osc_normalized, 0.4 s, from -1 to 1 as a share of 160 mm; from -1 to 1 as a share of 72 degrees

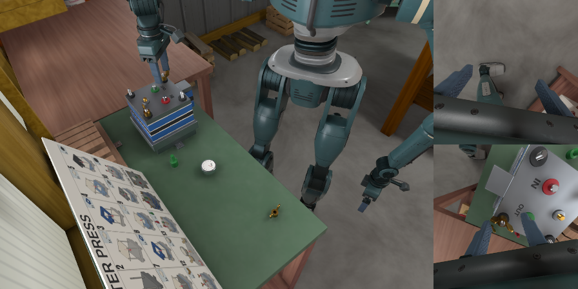R 303 -378 1034, 1 0 -100, 97 24 1, 52. L 97 328 495, -1 -1 -100, 99 -17 -1, 110. Camera 853 134 1533, -55 -35 -75, -46 88 -7

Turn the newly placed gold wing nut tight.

[-0.018, -0.014, -0.001, -0.003, 0.002, 0.002, 0.07, 0.000, 0.001, 0.000, 0.000, 0.000, 0.000, -1.00]
